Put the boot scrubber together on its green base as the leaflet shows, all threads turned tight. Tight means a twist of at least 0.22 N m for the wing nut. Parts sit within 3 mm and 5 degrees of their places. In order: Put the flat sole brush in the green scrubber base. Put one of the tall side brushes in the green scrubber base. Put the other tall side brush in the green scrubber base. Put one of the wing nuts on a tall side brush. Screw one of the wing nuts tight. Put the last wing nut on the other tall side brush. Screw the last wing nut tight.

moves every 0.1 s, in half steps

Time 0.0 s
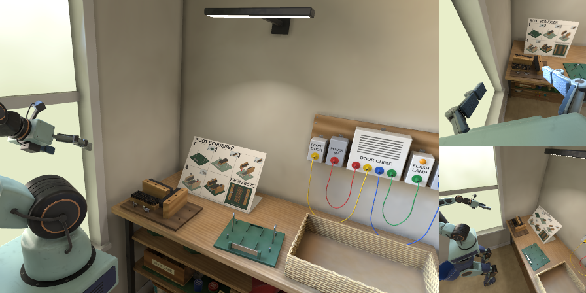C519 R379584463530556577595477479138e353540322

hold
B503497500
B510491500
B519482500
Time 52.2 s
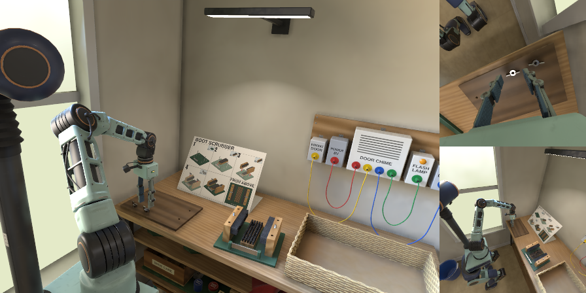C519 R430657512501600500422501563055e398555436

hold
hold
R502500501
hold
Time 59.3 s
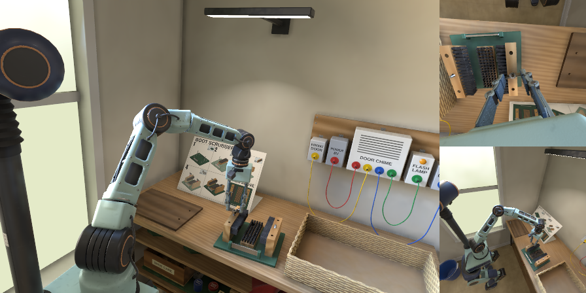C519 R526642486500600499402500519041e452551444

R506500502
R507500501
R507502498
hold
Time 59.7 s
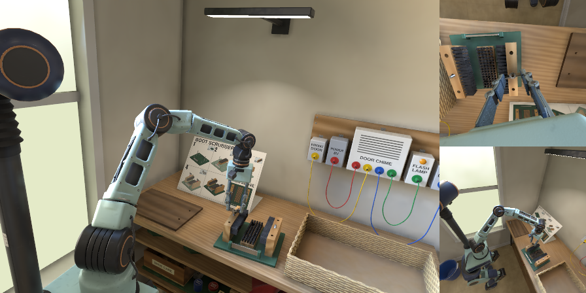C519 R526642486499600500402499519041e452551444

R505500497
R504500495
R502500494
R501500496
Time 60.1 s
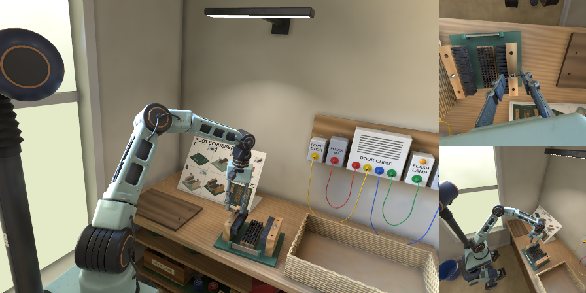C519 R526642485499600500402499519041e452551444

R500502497
hold
R501502498
R503502500
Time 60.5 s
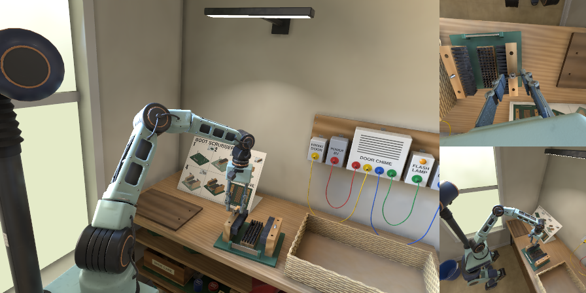C519 R526642485500600500402500519041e452551444

hold
hold
hold
R503502500
R503506500
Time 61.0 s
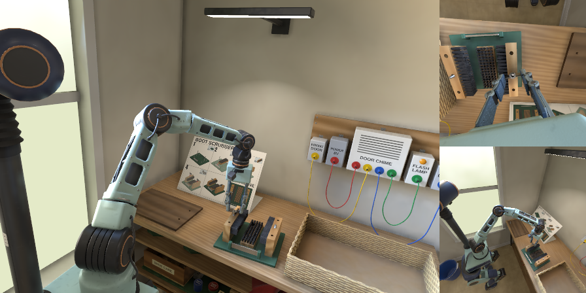C519 R526643486499600500402499519041e452551444

R503510500
R503512500
R504512498
R503500500
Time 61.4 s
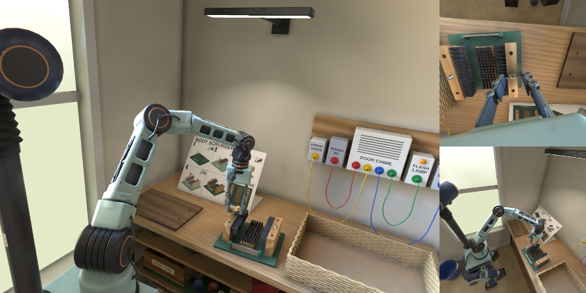C519 R526644486499600500402499519041e452551444

hold
hold
hold
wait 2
R504500498500544497500
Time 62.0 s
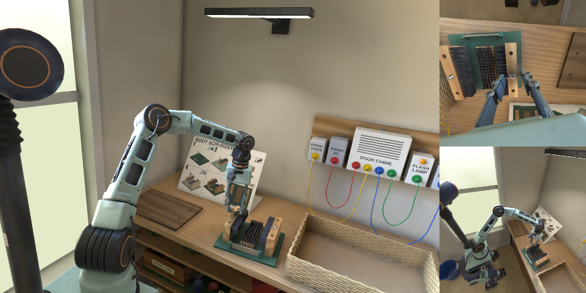C519 R526644486499600500403499523041e452551444

R504500498498588499500
R504500498498604499500e483522525
R504500498497604498500
R503500500497604498500
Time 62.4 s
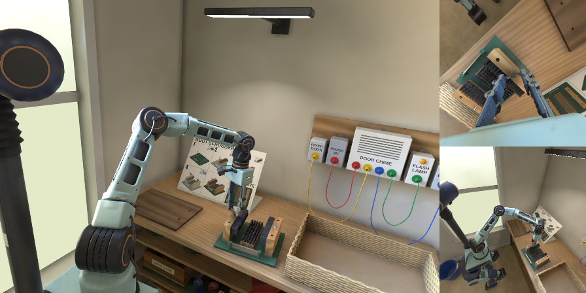C519 R526644485499600500447499585041e449555448

R503500500497604498500e483526528
R503500500497604498500
R503500500497598498500
R503500500498562499500
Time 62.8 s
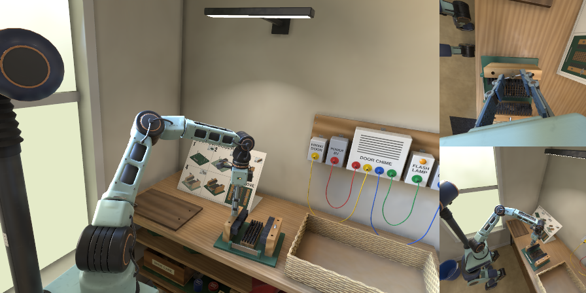C519 R526644485499600500515500599041e446559453

R503500500498522499500
hold
hold
R504500501497502500510
R504500501498502499509
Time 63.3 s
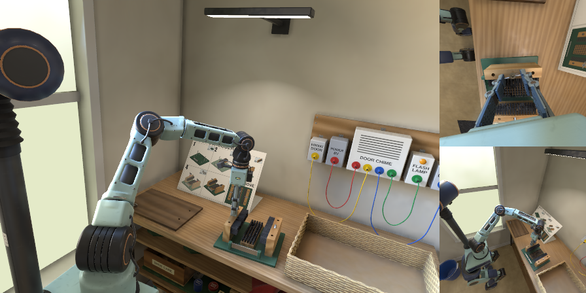C519 R526644485499600500519500598041e446560453

R502500501498500499500e498508506
hold
R507500501
R521502496
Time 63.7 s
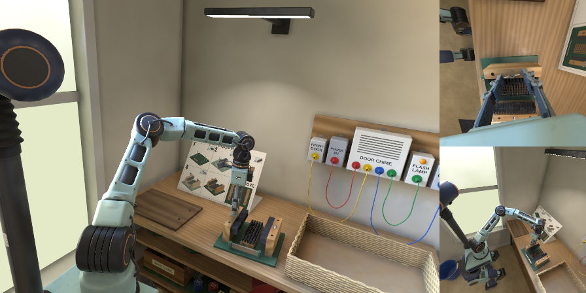C519 R527644485500600499520501598050e446561454

R528506494
R531510494
R525510494501500498500
R512506497
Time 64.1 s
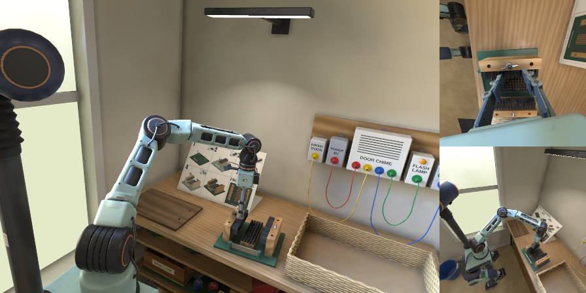C519 R533646484500600499520501598050e451563455

hold
hold
R500500500500500500460
R500500500500500500460
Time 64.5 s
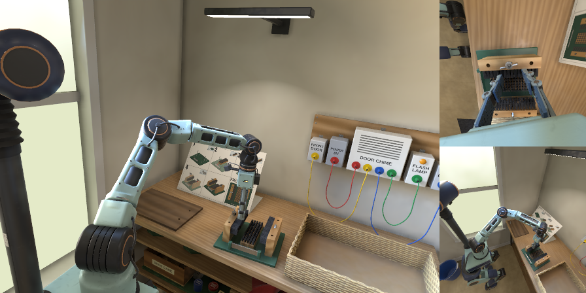C519 R533646484500600499520501598048e451563455

R500500500500500500460
R499500502500500500460
R500500500500500500469
R500500500
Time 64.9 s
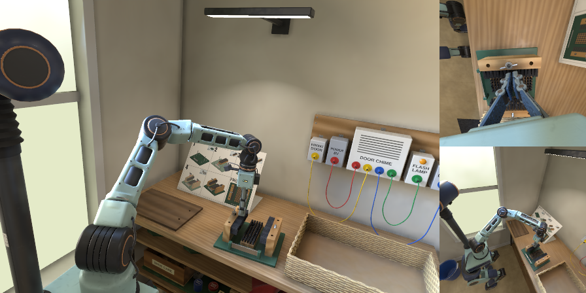C519 R533646484500600499520501598000e451563455

hold
hold
R495502491500498500500
R485504470500492500500
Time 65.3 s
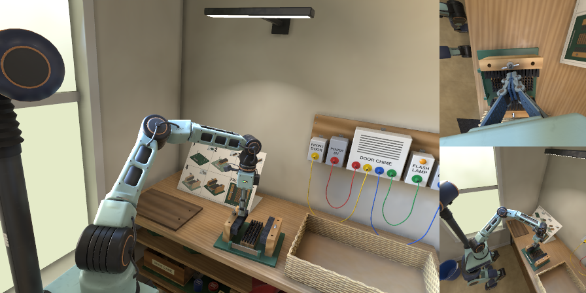C519 R533646482500600500518500598000e451563454

R473504466500488500500
R459502478500486500500e462480490
R451500497500486500500
R450500509500486500500
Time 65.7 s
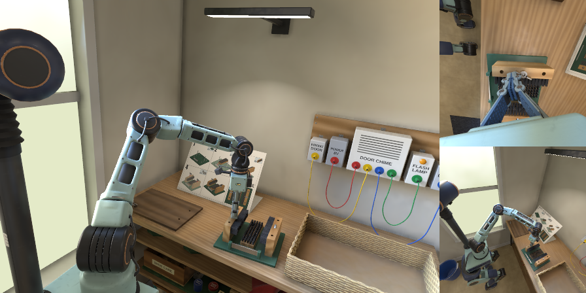C519 R524646479501600500508500600000e443558452

R459500523499486502500
R476500540499486502500
R494500549499488502500
R509500553500488500500
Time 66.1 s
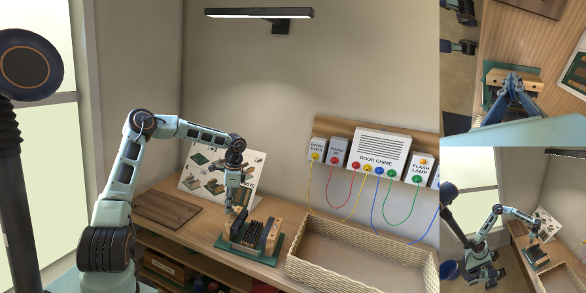C519 R520646487500600499498501600000e440558452

R521502545500486500500
R537500524501486498500
R549500508503488500500e541520509
R554498499503488500500
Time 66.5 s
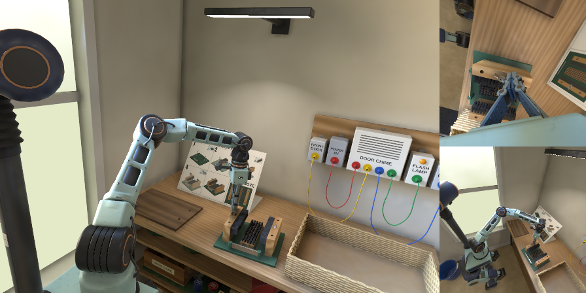C519 R527647492500600499488501599000e448563455

R545500485500486500500
R530500465501486498500
R514500453501488498500
R504498447500488500500
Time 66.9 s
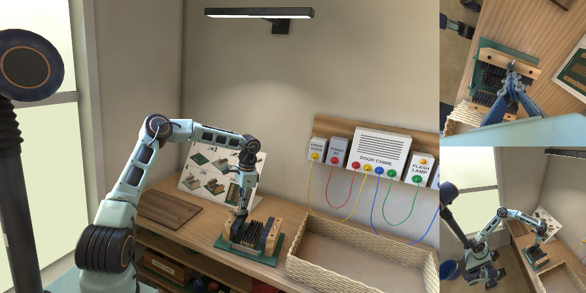C519 R533646484501600500478501598000e452561453

R488500454500486500500
R466500468500486500500
R454500481498486499500e459476488
R448500492497486500500e456482491
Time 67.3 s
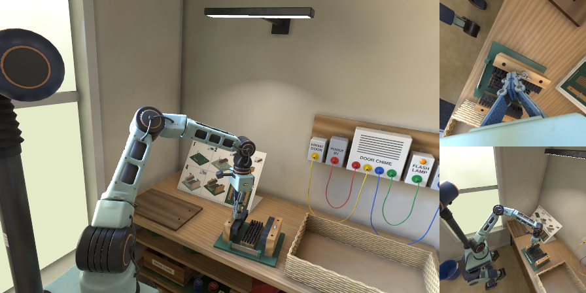C519 R528646479501600500469500595000e447555449

R453500508499486502500e467488494
R465500528499488502500
R481500546500488500500
R491500554500486500500
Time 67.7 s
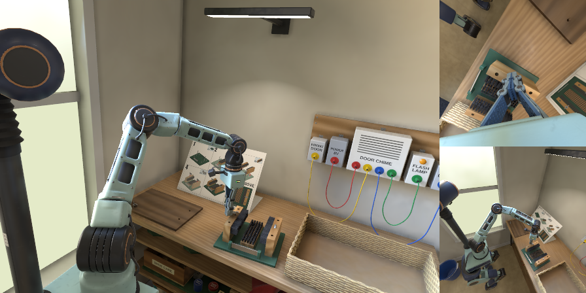C519 R520646485501600500459501591000e441554449

R504500549500486500500
R526500538500486500500
R544500525502488501500
R550500517503488500500
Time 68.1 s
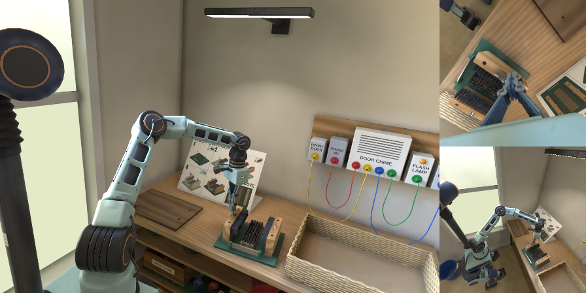C519 R525646492500600499450501586000e447559452

R547502499501486498500
R541500477500486500500
R529500460502486501500e517494491
R520500452503488500500
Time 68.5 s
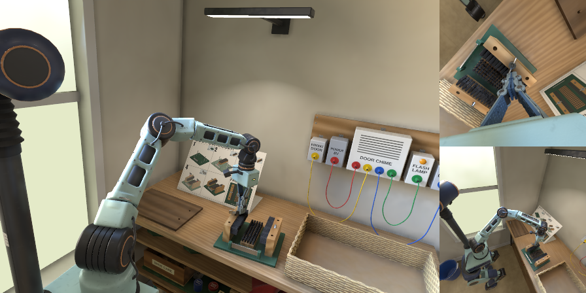C519 R533647487500600500441500581000e454560452

R500500454501488498500
R479500458498486499500
R462500467499486502500
R453498476499486502500
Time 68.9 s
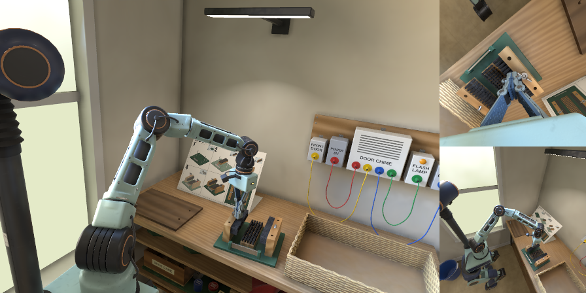C519 R529647479500600500433500574000e451554447

R454498494500486500500
R456500517498488499500
R466502534498488499500
R471500546499486502500
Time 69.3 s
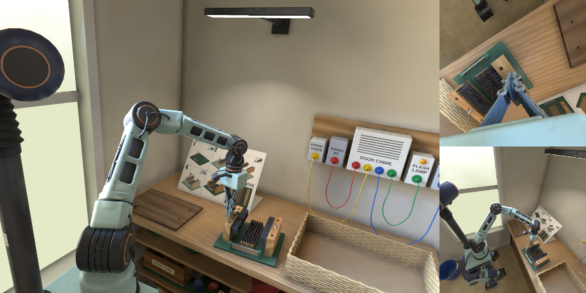C519 R520646483501600500426501567000e444550445

R490500548499486502500e502520520
R512500546500486500500e517526524
R531502538502488501500e529526521
R545500530502488501500
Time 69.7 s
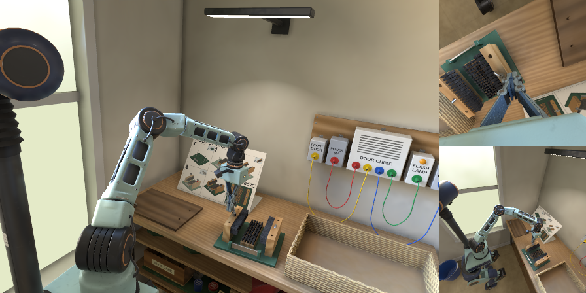C519 R523646492500600499420501560000e447555449

R547500512502486501500
R547500492501486498500
R540500473501488498500
R531500461501488498500
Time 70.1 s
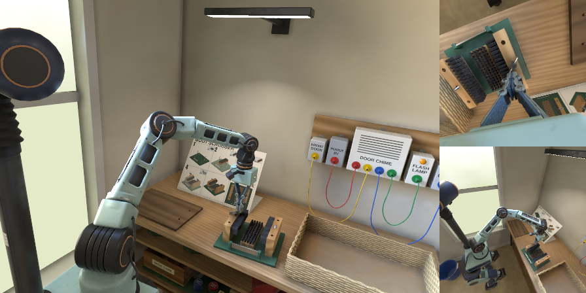C519 R532647489501600500414501551000e455558450

R516500454502486501500
R493500454500486500500
R477500459500486500500
R463500466500486500500e468472480
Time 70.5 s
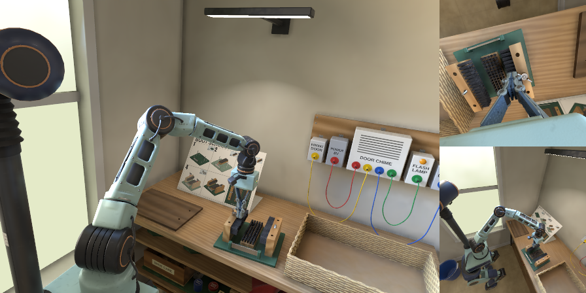C519 R531646480500600501409500542000e454552445

R456498481500486500500
R452500500498488499500
R457500519497488500500
R463500534499486502500
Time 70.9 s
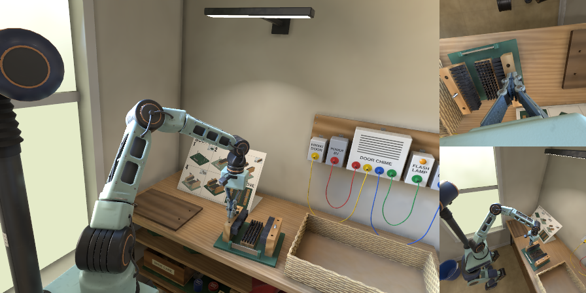C519 R521646481501600500406501533000e447548442

R478500544500486500500
R498500547500488500500
R516500548500486500500
R531502542502486501500
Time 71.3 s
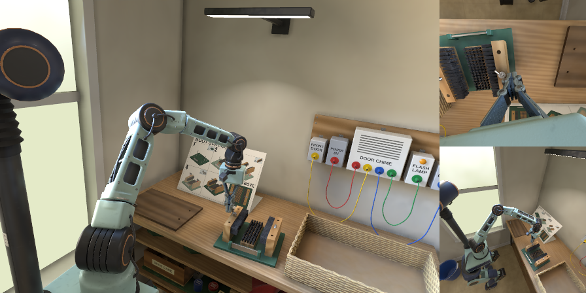C519 R521646491501600500403501522000e448551445

R529492525502490501500
R517474511e509508505
R506468502e498498499
R500482500
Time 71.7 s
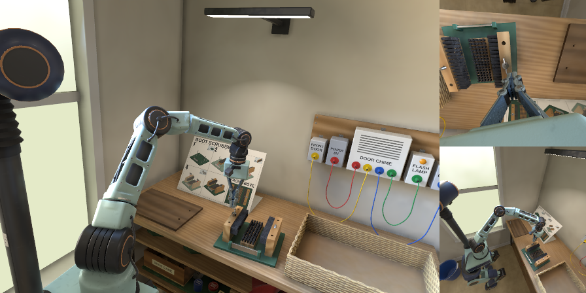C519 R524642493501600500402500519000e451554447

hold
hold
hold
R508500471500500500522
R514502447
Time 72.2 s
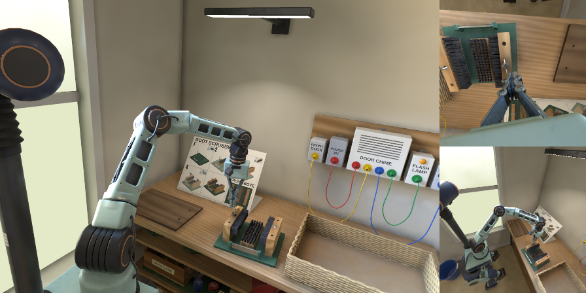C519 R525642491501600500402501519000e451552446

R511510457
R504518485
R500516500
R500506500
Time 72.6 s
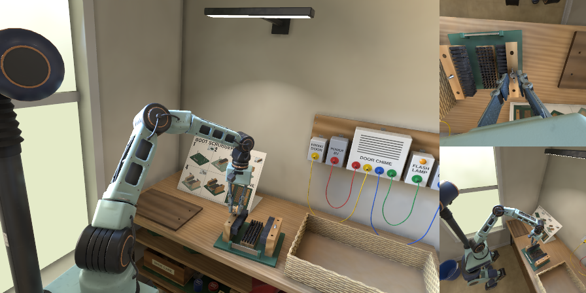C519 R526644486501600501402500519022e452551444

hold
hold
R500500500500500500478
hold
hold
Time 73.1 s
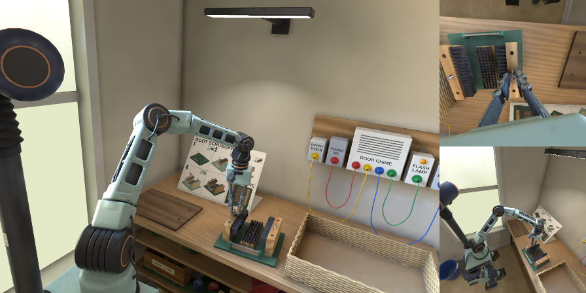C519 R526644486501600500402500519012e452551444

hold
hold
hold
R503498500498524499500
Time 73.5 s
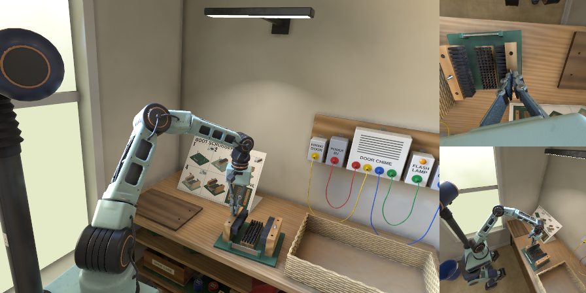C519 R526645486500600500402500519003e452551444

R503498500498568499500
R503498500498598499500e485522526
R503498500497606500500
R503498500497606500500
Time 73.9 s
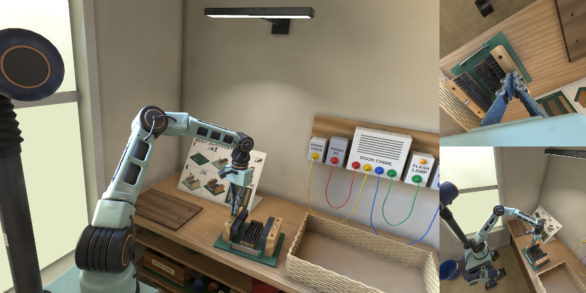C519 R526645486500600500432500573003e449555448

R503498500498608499500e485526526
R503498500498608499500
R503498500500604500500e486528524
R502498501500590500500
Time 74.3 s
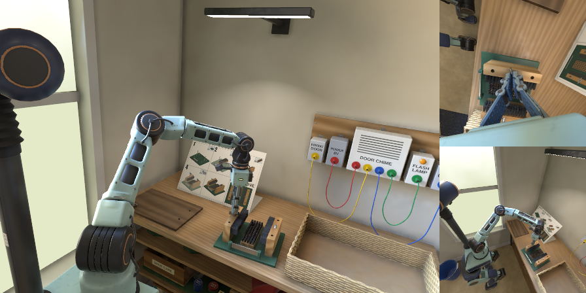C519 R526645485500600500506500600003e445560453

R503498502498562499500
R503498502498540499500
R503498502501526498500
R503498502501516498500
